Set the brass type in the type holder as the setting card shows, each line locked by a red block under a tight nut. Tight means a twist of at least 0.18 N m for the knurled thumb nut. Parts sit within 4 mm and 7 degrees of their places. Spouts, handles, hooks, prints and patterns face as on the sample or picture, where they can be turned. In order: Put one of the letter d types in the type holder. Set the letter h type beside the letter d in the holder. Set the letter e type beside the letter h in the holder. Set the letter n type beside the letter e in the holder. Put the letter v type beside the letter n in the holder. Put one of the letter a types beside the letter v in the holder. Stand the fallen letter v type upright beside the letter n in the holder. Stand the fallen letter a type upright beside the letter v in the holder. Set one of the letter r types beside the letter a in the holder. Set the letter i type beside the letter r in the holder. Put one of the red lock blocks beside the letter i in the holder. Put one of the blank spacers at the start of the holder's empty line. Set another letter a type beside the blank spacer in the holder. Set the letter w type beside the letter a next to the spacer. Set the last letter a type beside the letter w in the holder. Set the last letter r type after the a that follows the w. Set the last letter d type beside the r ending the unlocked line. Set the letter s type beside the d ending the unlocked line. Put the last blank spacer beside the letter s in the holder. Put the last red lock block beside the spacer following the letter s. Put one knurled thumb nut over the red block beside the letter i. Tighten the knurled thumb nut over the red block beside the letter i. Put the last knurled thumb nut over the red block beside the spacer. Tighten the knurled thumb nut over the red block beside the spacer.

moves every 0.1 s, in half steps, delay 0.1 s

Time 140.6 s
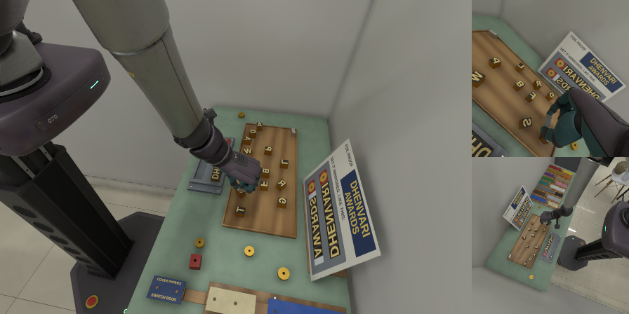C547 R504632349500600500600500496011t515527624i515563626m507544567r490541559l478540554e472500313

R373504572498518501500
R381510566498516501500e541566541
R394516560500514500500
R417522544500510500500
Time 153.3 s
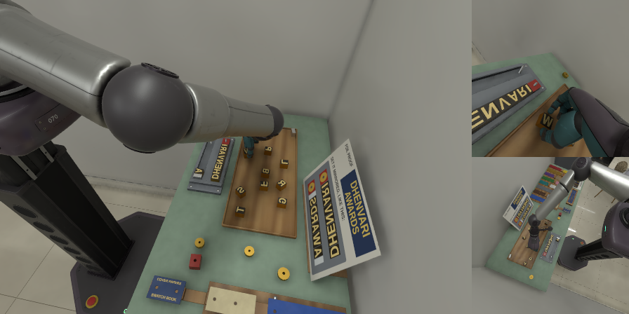C547 R514646392500600500482500598015t515526624i515568625m506544574r490540566l478539559e476545309

Rt500504500i500495500
Rt500505500i500495500
Rt500502499i500497499
Rt500507498i501493498m500500498r500501498l501500498
R497498500m500500497r500500497
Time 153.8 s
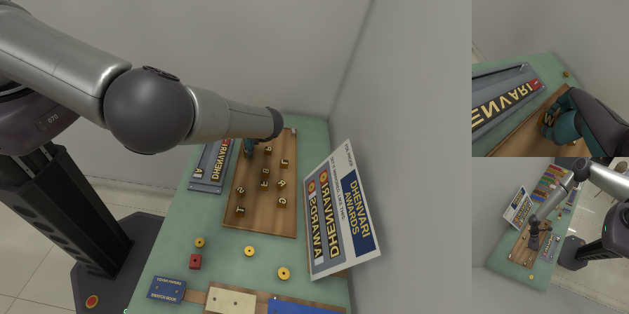C547 R514647392500600500482500598011t515528625i515565626m506544574r490540566l478539559e476545309

R497486500t500508498i501492498l501500497
R497472500m500500497r500500497
R497454500500502500500t501508498m500500497r500500497l500500498
R495440497501506502500m500500497r500500497l500500498
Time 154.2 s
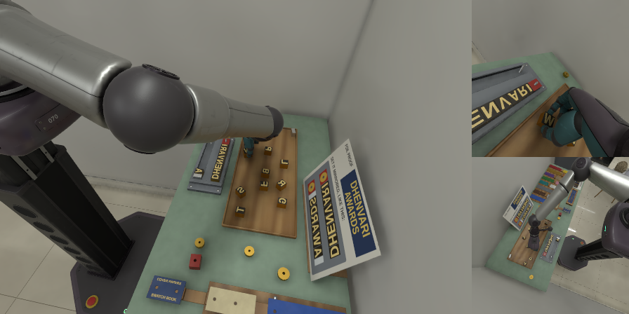C547 R514645392500600500482500598011t515529624i515565625m506544570r490540562l479539556e476543308

R487440493501520502500
R477448488500538500500m500500497r500501498l500501498
R462460482500560500500
R450468479500576500500
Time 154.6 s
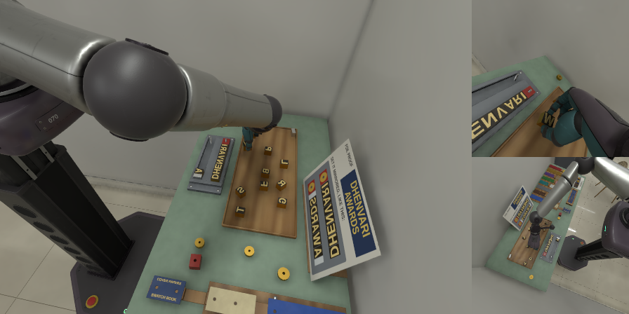C547 R512636391500600500495500600010t515529624i515565625m506544567r490540559l479540554e475531305

R439474475500586500500m500500498r499501498l500501499
R433478474501590502500
R433482472500592500500
R436486469500594500500
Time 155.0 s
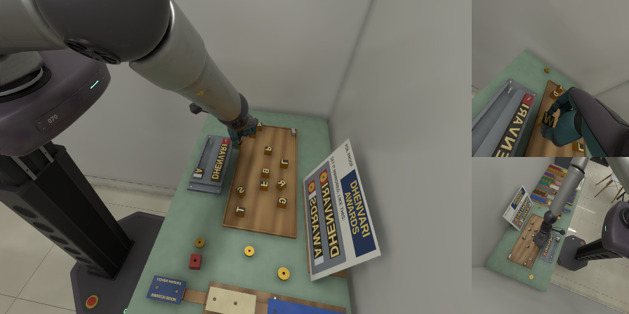C547 R502633388499600500541500591010t515529624i515565625m506544565r490541558l478541553e476506316

R438488465499594498500
R438492465499596498500
R435498465496594498500e514494584
R434504466497594500500e519520567
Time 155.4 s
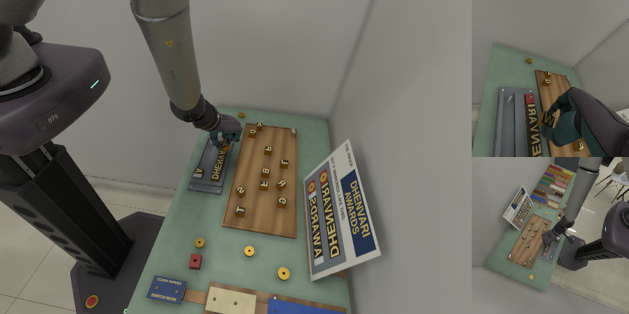C547 R492631383499600501582500557010t515529624i515565625m506544565r490541558l478541553e478497335

R434510466497592500500e524538555
R436514469497588500500e526552548
R444518476497578500500
R452522482498564501500
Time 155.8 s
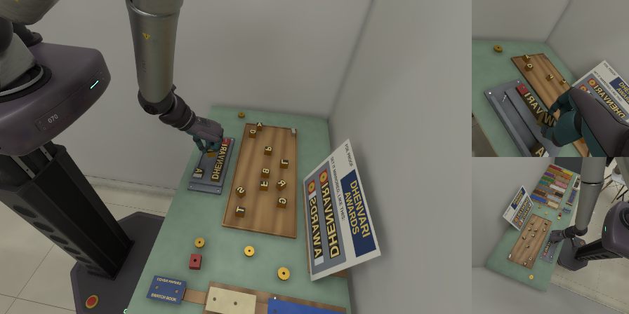C547 R482632378500600500600500509010t515529624i515565625m506544565r490541558l478541553e482504343

R466526489498546501500
R478528495498528501500
R487522497
R494512499
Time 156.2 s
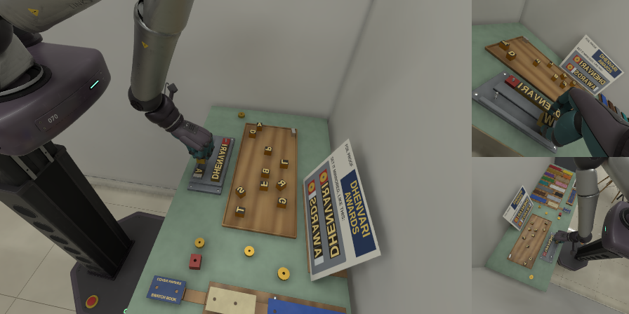C547 R477636376500600500599500483010t515529624i515565625m506544565r490541558l478541553e484512346

hold
hold
hold
R499504498502500499500
R497512497500500497500
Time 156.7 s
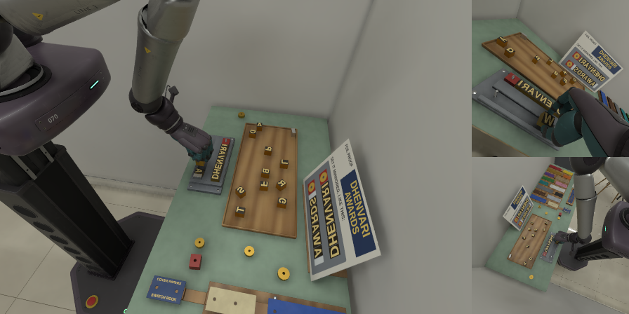C547 R477638376499600499598500482010t515529624i515565625m506544565r490541558l478541553e485513346

R498522494
R496528495500500497500
R497528497
R497526497
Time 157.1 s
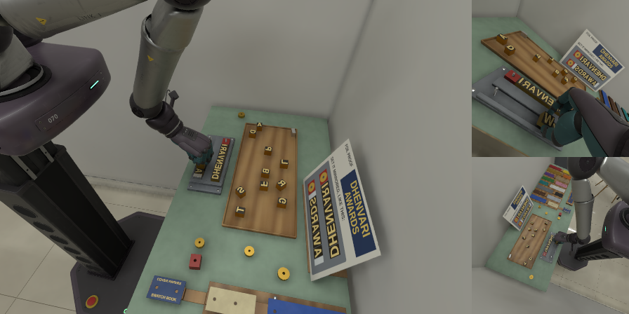C547 R477642375501600500598499482010t515529624i515565625m506544565r490541558l478541553e486518347

R497520497
R497514497
hold
hold
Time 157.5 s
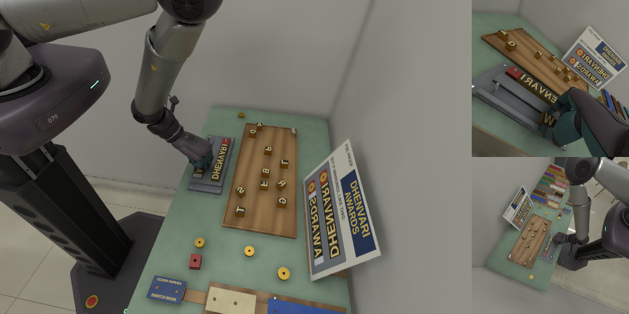C547 R477645375501600500598499482010t515529624i515565625m506544565r490541558l478541553e486521347

hold
Rt500504499i501496499
Rt499500500i500499500
R499498498t500498500i500502500
R499496498t500499500i500501500
R499486498t500498500i500503500
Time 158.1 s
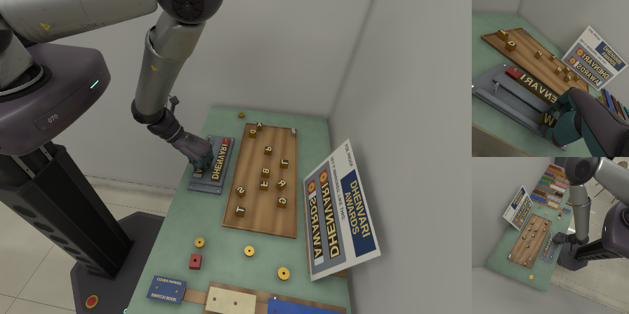C547 R477645375501600500598499482013t515527624i515566625m506544565r490541558l478541553e486521347

R499474498t500496500i500505500r500500501
R505462503500494500500t500495500i500505500m500500502r500498503l500500502
R514456511500486500500m500500506
R534460532501468502500m500499507r500499505l501497503
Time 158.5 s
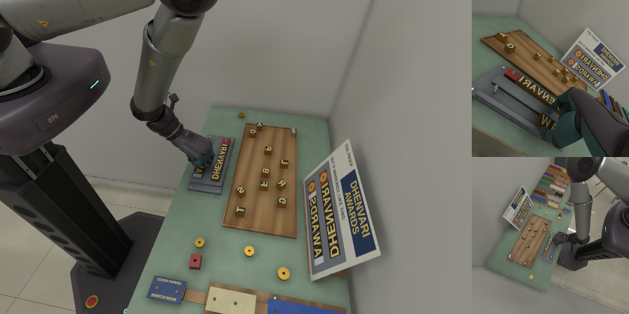C547 R477641375501600500599499484019t515523624i515571625m506544566r490540559l478541554e485515347

R554468551501450502500m500500506r500500504l501498503e482436499
R571478571500430500500m500500502l501499503
R582482585500418500500m500500502r500501503l500500502
R587486594502412499500m500500502r500500502l500500502
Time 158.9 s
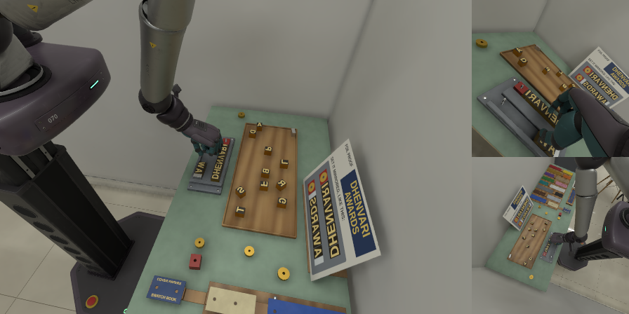C547 R486636384500600500599500512021t515522624i515572626m506544572r490540564l479539557e482505348

R589490598502412499500r500500502
R589494598502410499500r500500501l500500502
R589498598502410499500
R589502598502410499500
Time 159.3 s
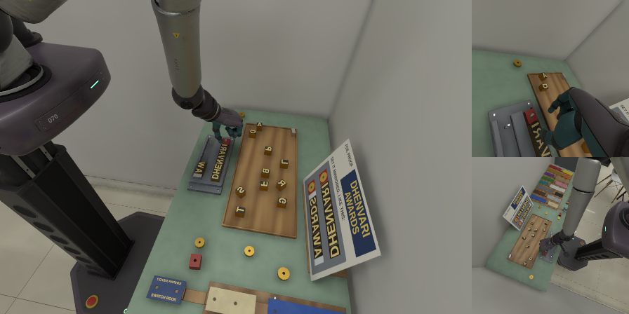C547 R501635400500600501581499559021t515522624i515572626m506543574r490540566l478539559e481502348

R590506595502410499500l501500500
R590510592500412497500
R588512586500416497500
R580516574500426497500e519646472
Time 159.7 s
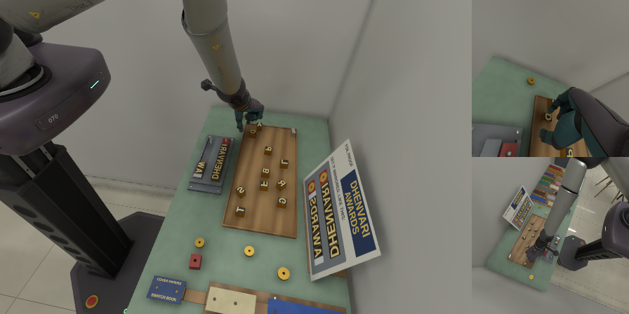C547 R515636417500600500542499591021t515522624i515572626m506543574r490540566l479539560e485518340

R566522560502438499500
R544526539503458500500
R520526522501476502500
R506518508
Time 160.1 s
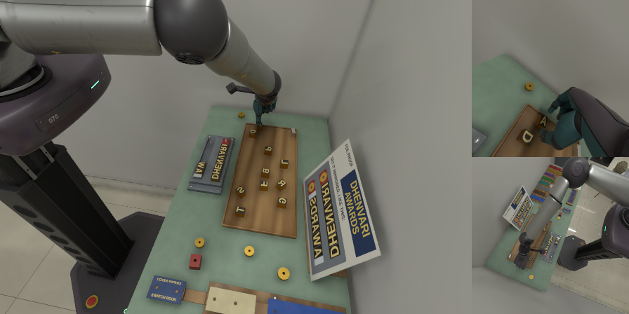C547 R526640426501600501510499600021t515522624i515572626m506543574r490540566l479539560e487536340

R500508503500496500500
hold
hold
hold
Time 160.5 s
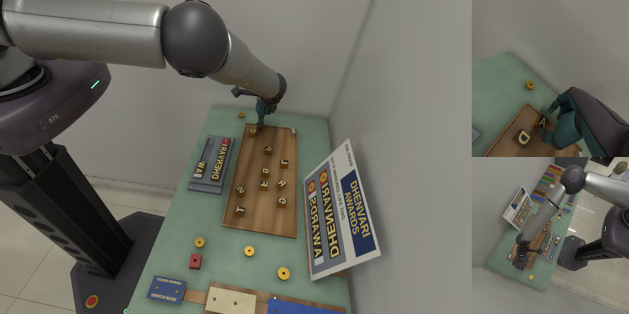C547 R527642427500600501506499600021t515522624i515572626m506543574r490540566l479539560e487538341

R497506500
R496516498
R494524499
R496524498t500505500i500495500
R497520500
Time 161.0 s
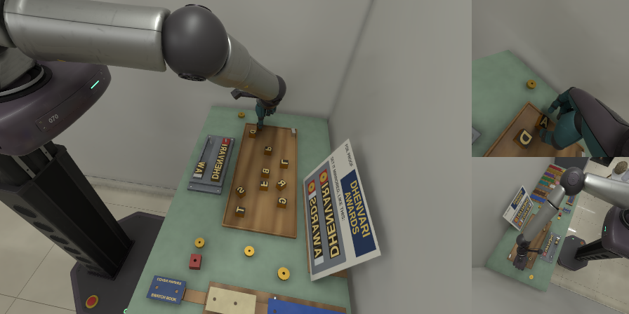C547 R526645427500600501507499600021t515522624i515572626m506543574r490540566l479539560e487541342

R497514500t500505500i500495500
Rt500504500i500494500
Rt500504500i500494500
Rt500504500i500494500
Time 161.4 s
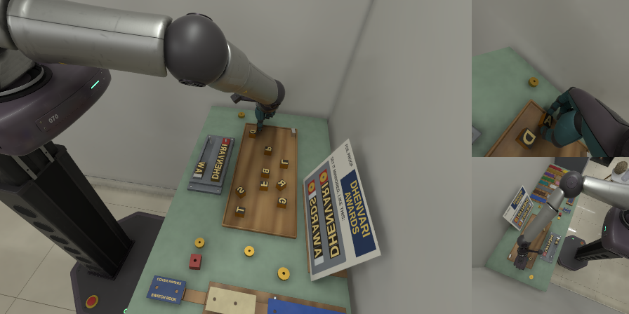C547 R526647427500600501507499600012t515527624i515566626m506543574r490540566l479539560e486542342

Rt500503499i500496499
Rt500507498i501493498m500500497r500500497l500500498
R499496498l501500497
R499486498t500510498i501491498m500500497r500500497
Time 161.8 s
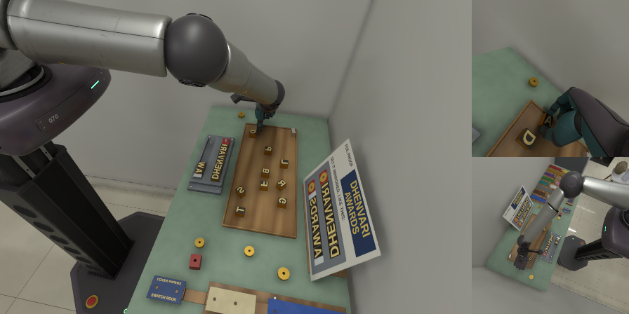C547 R526647427500600501507499600011t515528624i515564626m507544572r490540564l479539558e486542342

R497472497t501510498m500500497r500500497l501500497
R495452497500502500500m500500497r500500497
R492440493500508500500
R478440482500522500500t501508498m500500497r500500497l500501498
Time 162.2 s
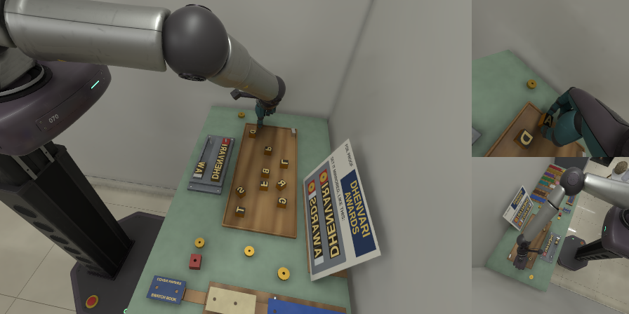C547 R526641427500600501508499600010t515529624i515564626m507544569r490540561l479539555e487537341

R462450466500538500500
R437460445500558500500
R419468429498576501500m500501498r500501499l500501499
R408472415498588501500
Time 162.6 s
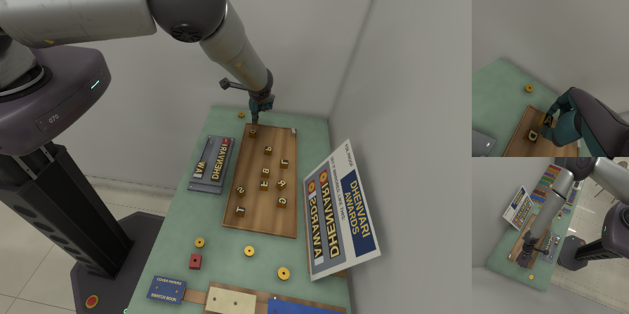C547 R518634420500600500535500594011t515528624i515564626m507544566r490540559l479540553e485517340

R406474409500594500500
R408480405499596498500m500500499r500501499l500501499
R406486403499596498500
R405496405497594500500e479466566
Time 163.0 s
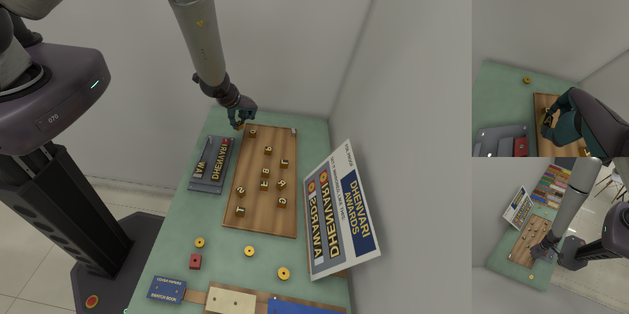C547 R503631406500600501578499563011t515528624i515564626m507545565r490541558l478541552e479497355

R403504406497594500500r499501499
R403510406497592500500
R404516410497590500500
R414520423497580500500
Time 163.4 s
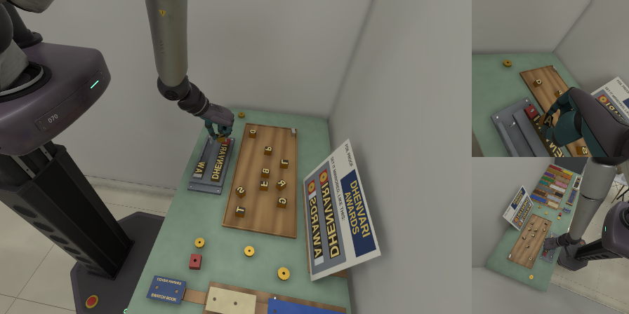C547 R488632390501600501599499515011t515528624i515564626m507545564r490542557l478542552e478497361

R427522438498566501500
R449526459498546501500
R468528477498528501500
R482522491
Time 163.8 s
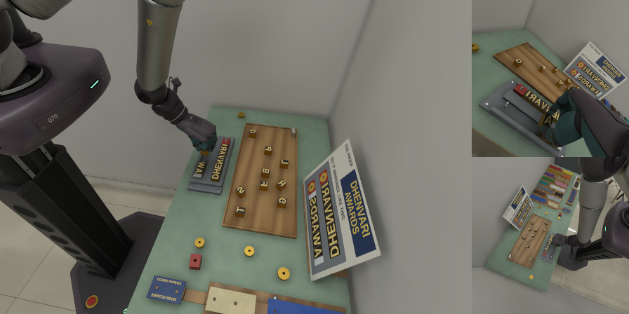C547 R479636382500600500599500484011t515528624i515564626m507545564r490542557l478542552e481505364

hold
hold
hold
hold
R497506497502498499500
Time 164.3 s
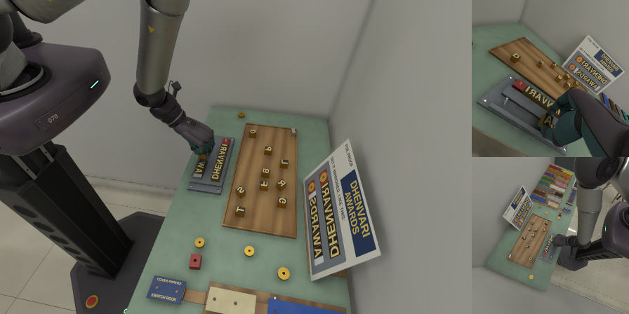C547 R478637382500600499598500482011t515528624i515564626m507545564r490542557l478542552e482507365

R498512494502498496500
R497522493501498494500
R498528494
R499530496
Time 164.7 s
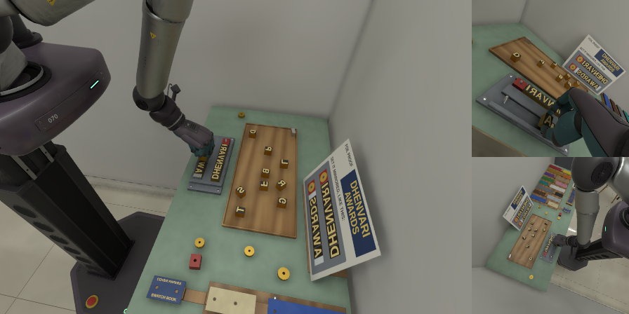C547 R478641381502600500599498483011t515528624i515564626m507545564r490542557l478542552e483511365

R499528496
R497520497
R497514497
hold
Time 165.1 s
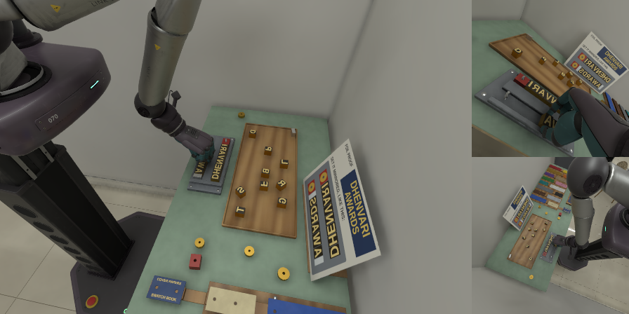C547 R478645381503600500599497483011t515528624i515564626m507545564r490542557l478542552e484516366

hold
R497502497
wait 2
Rt500504499i501495499
R497500497t499500500i500499500
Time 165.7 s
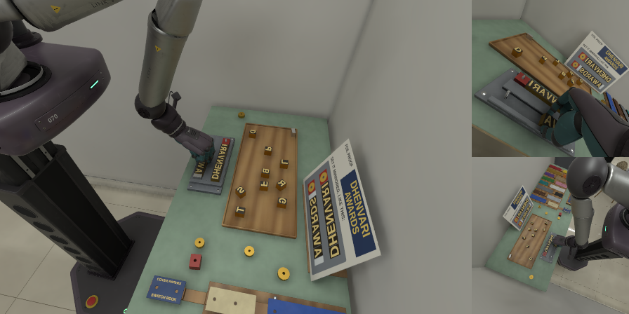C547 R478645381503600500599498483011t515528624i515564626m507545564r490542557l478542552e484516365

Rt500498500i500502500
R496498498t500499500i500501500
R496488498t500497500i500503500
R499474498500498500500t500495500i500505500m500500501
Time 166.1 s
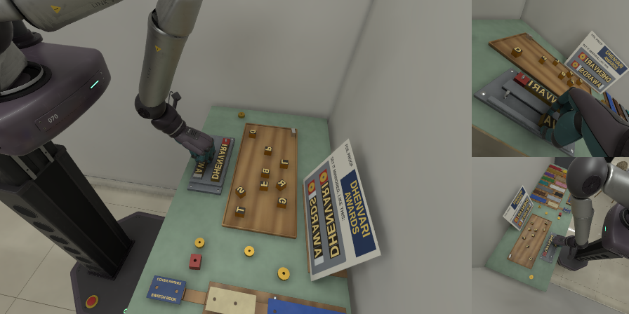C547 R478645381503600500599497483014t515526624i515566626m507545564r490542557l478542552e484516365

R509460495500496500500t500494500i500508499m500499505r500500502l500499504
R524452491500492500500t500497500i500505499m500500504r500498506l500499503
R549458481501482502500m499500506l501498505
R577468471501470502500m499500505r500500504
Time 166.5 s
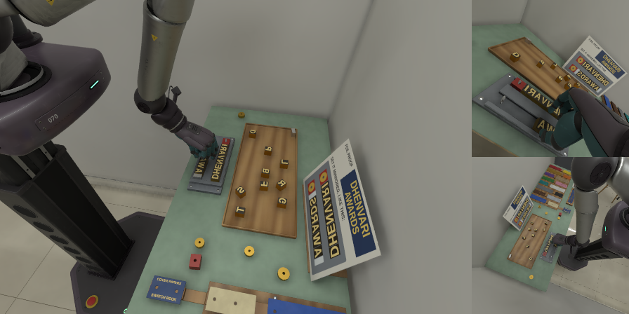C547 R481638380502600500599498487022t515522624i515572625m507544569r490540562l478540556e482507362

R602480461501460502500m500499505r500501503l501499503
R618484456500454500500i500499500r500500502
R623490452500450500500r500500502l500500502
R626494449500448500500
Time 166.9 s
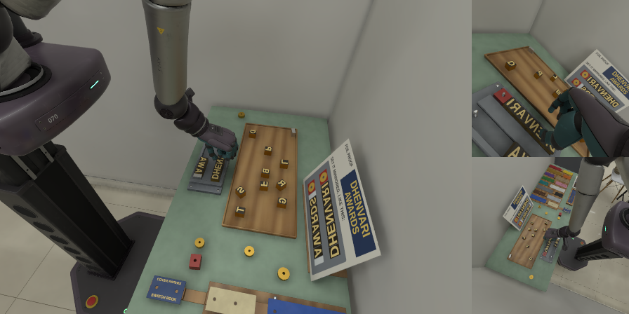C547 R499635374501600501599499511021t515522624i515572625m507543574r490540565l479539559e480499350

R626500449500448500500r500500501
R626504449500448500500
R625508450500448500500
R620512451500450500500
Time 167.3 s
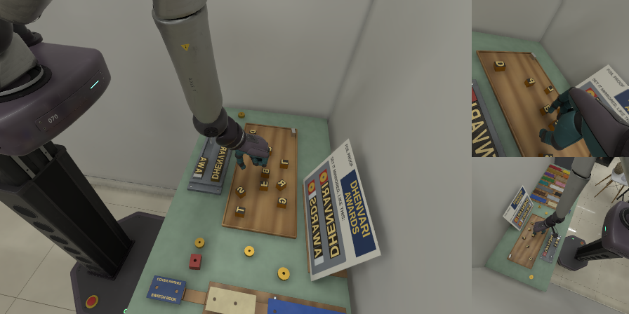C547 R520636366500600501592499540021t515522624i515572625m507543574r490540566l478539559e479501332

R608516456500458500500
R591520460500466500500
R563522472499478498500
R536524481500488497500
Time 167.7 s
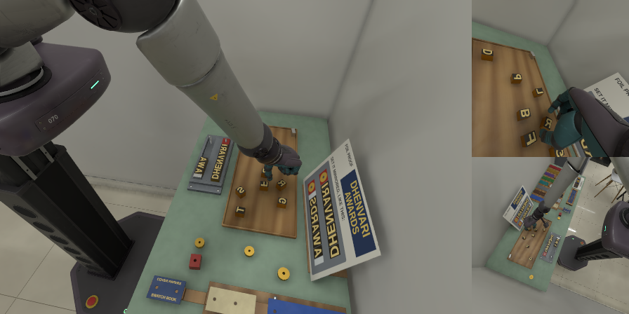C547 R536640360499600500581500559021t515522624i515572625m507543574r490540566l478539559e476516309

R515518493502494499500
R503510497502498499500
hold
hold
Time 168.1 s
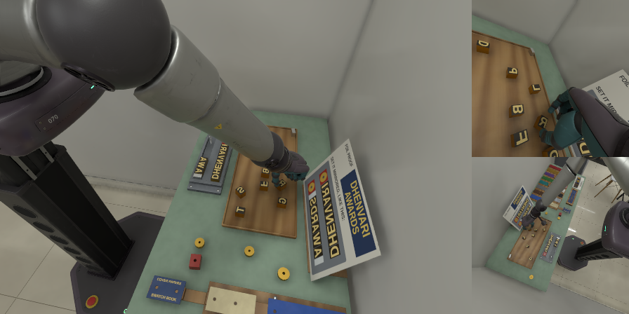C547 R538642359500600500579500561021t515522624i515572625m507543574r490540566l478539559e474521306

hold
hold
R497498503
R498498504
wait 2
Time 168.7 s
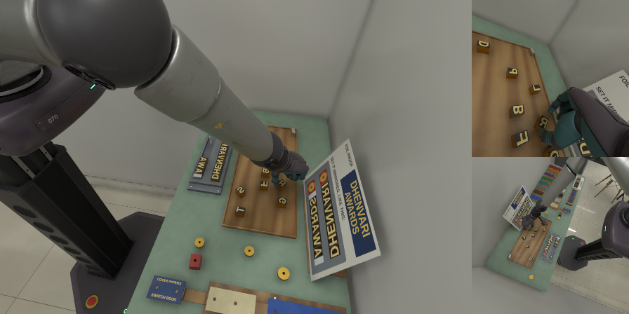C547 R538642359500600501579499561021t515522624i515572625m507543574r490540566l478539559e475521306

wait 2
R497506500
R496514498
R496522498
R497524497t500505500i500495500
